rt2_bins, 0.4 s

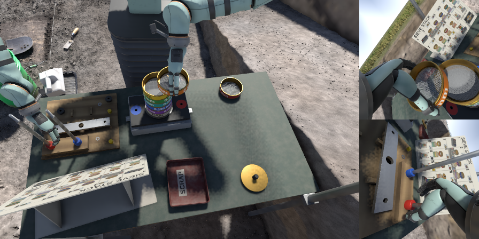R 557 -354 796, 28 -22 -93, 60 80 0, 55, tips 13 6 104, 17 74 105, 4 73 105. L 450 112 1000, 0 0 -100, -100 3 0, 81, tips 13 20 99, 18 -94 101, 4 -93 103. Base. Camera 900 89 1587, -46 6 -89, 4 100 4

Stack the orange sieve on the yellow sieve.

0 128 127 128 128 128 128 80 128 128 128 128 128 128 128 128 128 113 87 128 128 128 128 0 128 128 128 128 128 128 128 128 128 128 128 128
